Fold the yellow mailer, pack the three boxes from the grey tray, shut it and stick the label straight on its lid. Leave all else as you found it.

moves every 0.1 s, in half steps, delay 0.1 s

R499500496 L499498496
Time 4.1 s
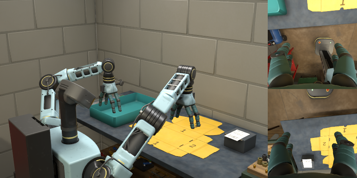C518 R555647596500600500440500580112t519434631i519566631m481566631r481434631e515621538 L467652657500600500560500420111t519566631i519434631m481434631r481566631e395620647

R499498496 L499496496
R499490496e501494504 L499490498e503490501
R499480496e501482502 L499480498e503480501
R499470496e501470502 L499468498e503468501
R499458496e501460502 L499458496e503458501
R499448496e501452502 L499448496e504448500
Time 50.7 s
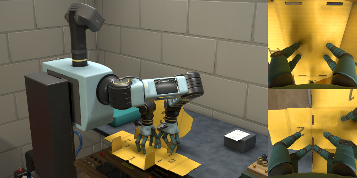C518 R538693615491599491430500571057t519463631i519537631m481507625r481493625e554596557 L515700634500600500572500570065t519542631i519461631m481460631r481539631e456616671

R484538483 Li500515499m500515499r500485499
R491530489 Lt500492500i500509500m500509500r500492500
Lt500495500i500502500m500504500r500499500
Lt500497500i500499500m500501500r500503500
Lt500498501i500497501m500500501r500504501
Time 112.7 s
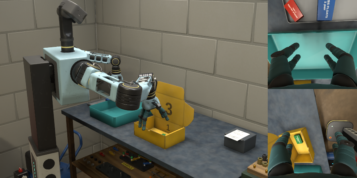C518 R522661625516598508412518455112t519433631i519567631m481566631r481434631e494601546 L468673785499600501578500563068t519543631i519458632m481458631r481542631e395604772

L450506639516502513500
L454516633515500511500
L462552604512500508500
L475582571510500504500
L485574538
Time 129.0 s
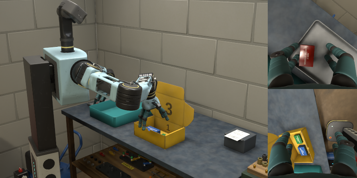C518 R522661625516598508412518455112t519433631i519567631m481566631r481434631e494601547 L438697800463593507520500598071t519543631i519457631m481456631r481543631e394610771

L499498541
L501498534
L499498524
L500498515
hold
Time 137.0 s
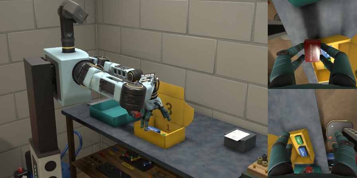C518 R528660620515598509414518452112t519433631i519567631m481566631r481434631e501601541 L503673681501600500587499549035t519526631i519474631m481474631r481526631e450616737

B500453523
B500449526
B501445527
B501443528
B501443529
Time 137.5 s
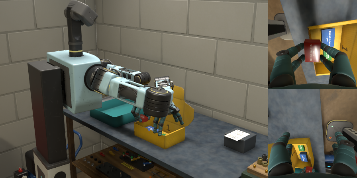C518 R545661606514598511419518443112t519433631i519567631m481566631r481434631e524601526 L514673664500600500582499558035t519526631i519474631m481474631r481526631e454616715

B501445528
B501447526
B500451524
B500457522
B500465518
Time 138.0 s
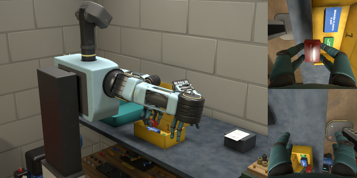C518 R561661595513598512425518436112t519433631i519567631m481566631r481434631e549601514 L525673650500600501576499565035t519526631i519474631m481474631r481526631e460616695

B500473513
B500482509
B500492505
hold
hold
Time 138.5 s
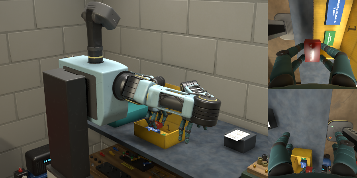C518 R564661593513598512427518434112t519433631i519567631m481566631r481434631e557601511 L527673648500600500574499567035t519526631i519474631m481474631r481526631e462616689

hold
hold
hold
hold
hold
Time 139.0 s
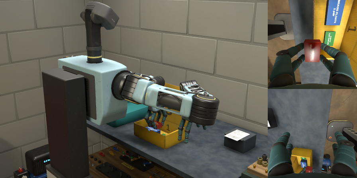C518 R565661593513598512427518434112t519433631i519567631m481566631r481434631e556601510 L527673647500600501574499567035t519526631i519474631m481474631r481526631e462616689

hold
L519506525
L543514547
L560520564
L563526570
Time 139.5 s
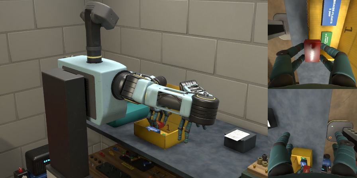C518 R564661593513598512427518434112t519433631i519567631m481566631r481434631e557601510 L532675653500600500574500567035t519526631i519474631m481474631r481526631e464616688

L553542561
L538560547499502498500
L522576528
L510580513
L501570504
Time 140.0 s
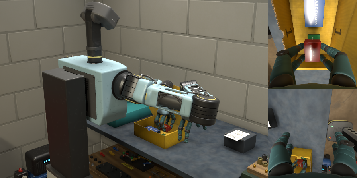C518 R564661593513598512427518434112t519433631i519567631m481566631r481434631e557601510 L541687662500600499575501566035t519526631i519474631m481474631r481526631e468620683

L498552501
L496530501
hold
hold
L497500499
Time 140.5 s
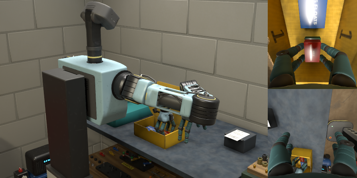C518 R564661593513598512427518434112t519433631i519567631m481566631r481434631e557601510 L541694662500600500575500566035t519526631i519474631m481474631r481526631e468622681

L497500499
hold
Lt500497500i500505499m500505499r500496499
L497496499t500501500i500501500m500501500r500501500
L497494499t500502500i500498500m500498500r500502500
Lt500504500i500496500m500495500r500504500
Lt500509500i500490500m500490500r500509500
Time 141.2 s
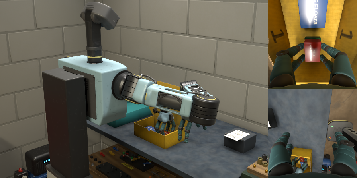C518 R564661593513598512427518434112t519433631i519567631m481566631r481434631e557601510 L541694662500600500575500566038t519528631i519473631m481473631r481528631e468622681

hold
Lr500506500
Lt500502500i500497500
R498496505t500506500i500494500m500493500r500507500 L496492501m500499500
R501488539500500506500t500512500i500488500m500487500r500513500 L496458501
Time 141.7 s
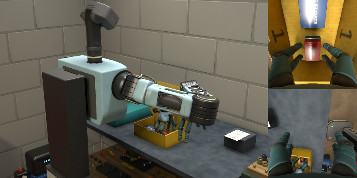C518 R564661593513598512427518434112t519434631i519566631m481566631r481434631e557601510 L541694662500600500575500566055t519536631i519464631m481464631r481536631e468622681

R501478577498500512500t500512500i500488500m500487500r500513500 L496420501
R503468609499498518500t500511500i500489500m500488500r500512500 L496392501e502450525
R505464623499498518500t500512500i500489500m500488500r500512500 L499384503
R503462626499498518500t500512500i500489500m500487500r500512500 L496414501
R501462625499500518500t500511500i500489500m500488500r500512500 L496450500
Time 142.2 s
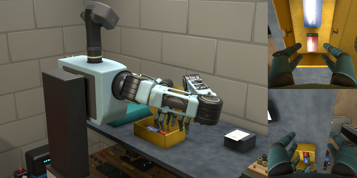C518 R566655613502599511426508434078t519454631i519548631m481546631r481453631e565607531 L541676662501600500575499566056t519536631i519464631m481464631r481536631e467614686

R501462625499500520500t500511500i500489500m500488500r500512500
R500464618500500517500t500512500i500489500m500488500r500512500
R500474586501498513500t500512500i500489500m500488500r500512500
Rt500512500i500488500m500488500r500512500 L497498499
Rt500512500i500488500m500488500r500512500
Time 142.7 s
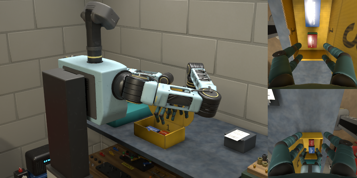C518 R566650633491599509426499433049t519470631i519535631m481531631r481468631e568609553 L541673662500600500575500566056t519536631i519464631m481464631r481536631e467613686

Rt500506500i500488500m500489500r500511500
R497498499t500506500i500493500m500495500r500505500
Ri500494500m500496500r500504500
Rt500503499i500497499m500497499r500503499
R504498509t500501500i500497500m500498500r500502500 L481490518497500497500t500488500i500512500m500512500r500488500
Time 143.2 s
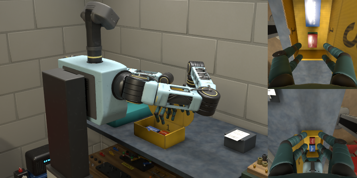C518 R566649634490599510426500433026t519480631i519522631m481520631r481479631e568609553 L541673662500600500575500566056t519536631i519464631m481464631r481536631e467613686

R517498521 L457476550487500490500
R526498533i500498500 L433462579481500484500t500488500i500512500m500512500r500488500
R532496541498500501500 L419454598477498479500t500498500i500502500m500502500r500498500
R533496545 L412450602476500477500t500495499i500507498m500507499r500493499
R535496544 L410450603476500477500t500495500i500505500m500505500r500495500
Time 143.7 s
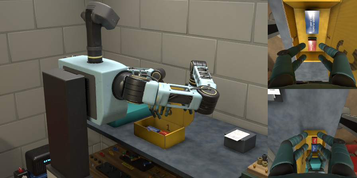C518 R571649640490599509426498433023t519481631i519519631m481519631r481481631e567608560 L529666676511599488575500567032t519524631i519475631m481475631r481525631e448613699

R534498540 L412450602474500478500t500495500
R528498538500502500500 L412448602475500480500t500499500i500502500m500502500r500498500
R519498536 L415448604475500480500t500496499i500507498m500507498r500493498e385480519
R505500533500500500500 L420450606475498480500t500498499i500503499m500502499r500498499e399478511
R495502530e491490536 L435452611477494479500t500495499i500507498m500507498r500493498
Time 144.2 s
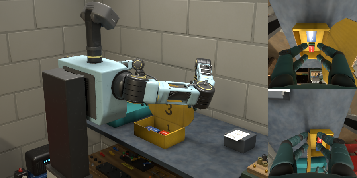C518 R577649648489599508426497433022t519481631i519519631m481519631r481481631e565607570 L513656697526592471575500567018t519518630i519483630m481483630r481517630e422610705

R489504526 L456456615477490479500t500502501i500498501m500498501r500502501
R486504525 L481460618477486481500t500502501
R485504521 L502466616478484483500
R484508519 L520482591484486487500
R484512515 L532504547490496491500
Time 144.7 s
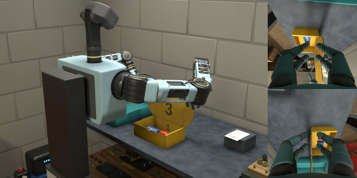C518 R574650654489599508426497433022t519481631i519519631m481519631r481481631e564606575 L509649720540582460569502573021t519519631i519482631m481482631r481518631e419609705

R487518512 L539524506496506495500
R490520506 L542534476499512498500
R491524504 L540540465500512500500
R493526503 L538544461500512500500
R494528502 L534548461
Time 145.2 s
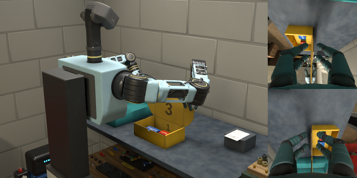C518 R572654656489599508426497433022t519481631i519519631m481519631r481481631e562608576 L516654719539581456573503569021t519519631i519481631m481481631r481519631e429612704

R494526502 L531554459
R496522501 L523546467502502499500
L513530478
hold
hold
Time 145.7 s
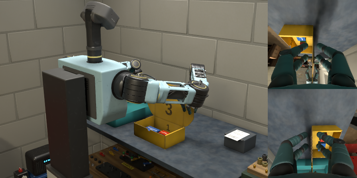C518 R571658657489599508426497433022t519481631i519519631m481519631r481481631e562609577 L521663713538581455575502567021t519519631i519481631m481481631r481519631e432616702

hold
L499498498
R499500496500504500500t500506500i500495500m500495500r500505500 L499498498500498500500t500495500i500504500m500504500r500496500
R493500494501516497500 L493498494502484499500
R487498490503530497500t500506500i500495500m500495500r500505500 L488498487504470499500t500495500i500504500m500504500r500496500e447496507
R482498488505542496500t500506500i500495500m500495500r500505500 L482498481505458496500t500495500i500504500m500504500r500496500
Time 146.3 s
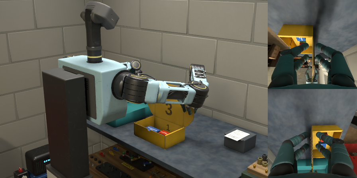C518 R571659657491599510421498439013t519486631i519515631m481515631r481485631e562610575 L521663713541581458570501572013t519514631i519485631m481485631r481515631e428616703

R479498485505546496500t500506500i500495500m500495500r500505500 L480498478504452494500t500495500i500504500m500504500r500496500
R479500485505548496500t500506500i500495500m500495500r500505500 L481498475504450494500t500495500i500504500m500504500r500496500
R479500485505550496500t500500499i500495500m500499500r500505500 L482500473502450495500t500501500i500504500m500504500r500496500
R478500487505550496500i500495500r500505500 L484500472501452493500i500504500m500499500r500496500
R478502487505550496500i500495500m500500499r500505500e503506481 L486500471501452493500i500504500m500499500r500496500
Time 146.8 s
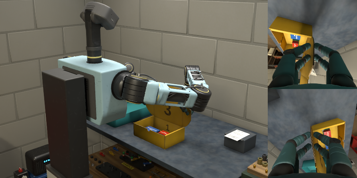C518 R567659654498599515405503468005t519488632i519508631m481513632r481492631e564612570 L518664709555580478541497591007t519513632i519490631m481488631r481510631e413614703

R474502489507550497500t500506499i500498499m500495499r500502499e504504483 L488502470501452493500i500504500r500496500
R475502491507550497500t500510497i500494497m500490496r500506497 L488502470501452493500i500504500r500496500
R475502493508550499500t500513495i500491494m500485494r500509494 L490502470501452491500t500496498i500501499m500503499r500499499
R476502495508550499500i500490494m500484493r500509494 L492502469501450491500t500492497i500505497m500508497r500495497
R476502495508550499500i500491495m500486494r500508496 L494502470501450491500t500489496i500509495m500513495r500491495
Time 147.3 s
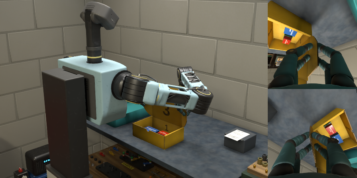C518 R563659653506598519400506499000t519490631i519505630m481511631r481496629e565614566 L516664705563578497512494599004t519515632i519494630m481487631r481506630e405613702

R476502495508548499500 L496502469501450491500i500510495m500513495r500490495
R477502496508548499500m500488495r500509496 L499502470501450491500
R478504498510548498500 L501502470500450489500
R477504501510550498500 L503502471498450490500
R477504501511550500500m500489495r500511495 L506502472498450490500m500510496r500490495
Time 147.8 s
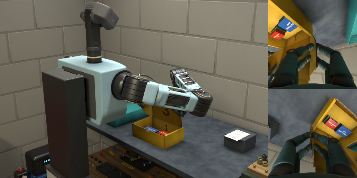C518 R558660653515597521407506537000t519491631i519505629m481509631r481494630e564616566 L515665699564574522474494596000t519511631i519497629m481491630r481506630e405617701

R477504503511550500500 L508504473500450489500
R478504505511548500500 L509504475499450487500
R478506505513548499500 L508504473501450487500
R476508503516546498500 L508508473502452484500m500507496r500489495
R473514498522542491500 L504514473506456478500
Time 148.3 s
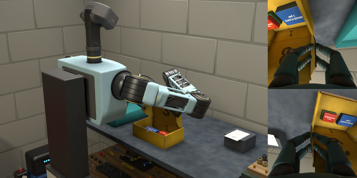C518 R555661653522595522423503564000t519491630i519505629m481508630r481494630e562619568 L516666695559569541445498584000t519511630i519497629m481492630r481507630e412627698

R469520493526534485500 L498520473513464473500
R468528485530522477500t499508497m500492496 L491526473520476468500m500505498
R468534480533510469500 L486532476527488465500
R469538478533502465500 L482538477531494464500
R472542479533500465500 L483542479533498463500e477532470
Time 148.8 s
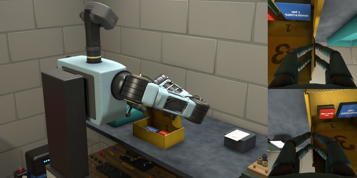C518 R550664651540585534437499578000t519491630i519505629m481508630r481493630e561625563 L514669691562551560430502571000t519511630i519496629m481492629r481507630e412636692

R475546480533498463500 L484544481533500463500t500494498i500509495r500488494e484532470
R475544482531498466500 L487544484531502466500r500487494e491530471
R482534488522498474500 L490534487524502475500
R489520494514498486500
R493508499
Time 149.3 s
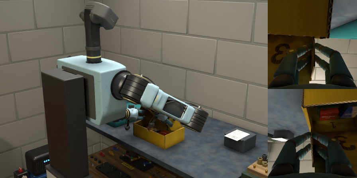C518 R546671647557566549437497578000t519491631i519505630m481508630r481493630e559631558 L512676688571522567430505572000t519510630i519496629m481492629r481507630e410641687

hold
Lt500495498i500511495
Ri500490495m500493497r500513493
Rt500504499i500495498m500496499r500507497 Lt500491496i500517491m500510496r500479488
Rt500500499i500499500m500500499r500501500 Lt500489495i500519488m500513494r500476486
R496498500t500498500i500502500m500502500r500498500 Li500519488r500476485
Rt500496500i500504500m500505500r500496500 Li500519488r500478487
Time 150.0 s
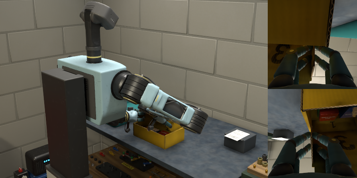C518 R545672647558564551437496577000t519490631i519506630m481508630r481492631e558631558 L512676688571520567431505572000t519510630i519496629m481493629r481507630e410641687

R493494494t500491500i500511500m500510501r500490500
R489490489t500491500i500511501r500490500
R482478481t500493500i500509501r500490500
R469466472t500497500r500496500e504492500
R459460469494494496500t500501500m500502500r500499500
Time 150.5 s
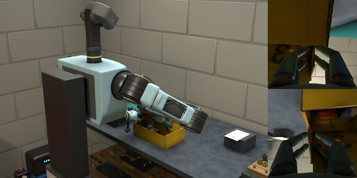C518 R543670646557564551436496577022t519479631i519517631m481517631r481480631e559631558 L512676688571520567431505572000t519510630i519496629m481493629r481507630e410641687

R456466477485482491500r500502500
R455476486478472487500i500501500
R456480492472464485500r500501500
R457484494470462484500
R455482495469462482500 Li500520487m500512494
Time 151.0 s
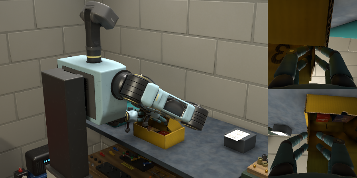C518 R533664642553567552424512563022t519481631i519519631m481519631r481481631e560628562 L512676688571520567431505572000t519510630i519496629m481493629r481507630e410641687

R455482496469462482500
R455482496471462482500
R458482498471462482500
R460480497469462482500
R462476498469462482500
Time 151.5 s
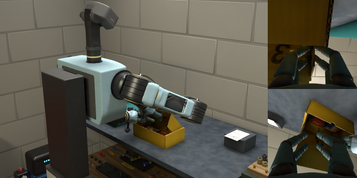C518 R524660642549571551413534536022t519481631i519519631m481519631r481481631e560624569 L512676688571520567431505572000t519510630i519496629m481493629r481507630e410641687

R463472500469462482500 Lt500490496m500511495r500477486
R468470500471462482500
R471468503471462482500
R474466504470464480500e496458545
R479464506471464477500e498438548
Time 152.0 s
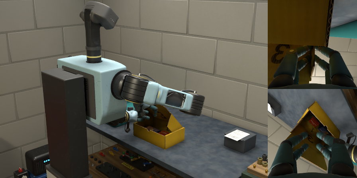C518 R518655642545575548413548507022t519481631i519519631m481519631r481481631e559617578 L512676688571520567431505572000t519510630i519496629m481493629r481506630e410641687

R484462509474464474500e497416551
R489462511476466473500e499398546
R496464512479466470500e491390542
R503464514482468466500e490402534
R509466516483468464500
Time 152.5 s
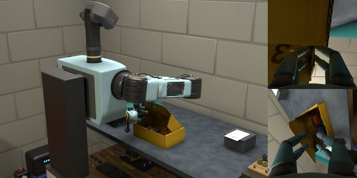C518 R516648645548574547426563477022t519481631i519519631m481519631r481481631e558599587 L512676688571520567431505572000t519510630i519496629m481493629r481506630e410641687

R514466518487470462500
R519476520489472463500
R525490524497476465500
R528510527502482469500 Li500521486
R530526527507490475500
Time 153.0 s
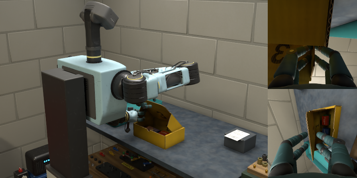C518 R520643650557563553452578459022t519481631i519519631m481519631r481481631e556590590 L512676688571520567431505572000t519510630i519496629m481493629r481506630e410641687

R526528522508496484500
R515520511507498491500
hold
hold
Lm501510496
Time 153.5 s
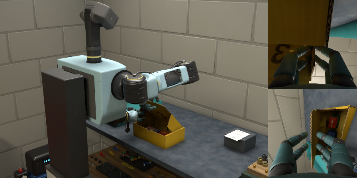C518 R523647653561556556459583461022t519481631i519519631m481519631r481481631e555591591 L512676688571520567431505572000t519510630i519496629m481493629r481506630e410641687

hold
hold
Lt500491496r500476485
R501500497
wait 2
Rt500489501i500507501m500493499r500507499
R501498497t500484502i500509501m500491497r500509497
Rt500484502i500509501
Rt500484501i500509501m500492497r500509497
